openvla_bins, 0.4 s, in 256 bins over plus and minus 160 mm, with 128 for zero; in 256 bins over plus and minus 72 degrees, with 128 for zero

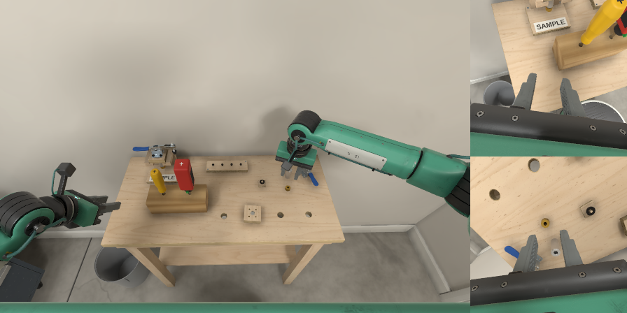R 183 58 770, -1 65 76, -94 -27 22, 34. L -347 128 637, 25 8 97, 91 31 -26, 36. Base. Head 0 50. Camera 731, 0 -64 -77

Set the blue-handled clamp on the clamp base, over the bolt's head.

184 95 160 129 102 96 78 128 128 128 128 128 128 84 128 128 128 128 128
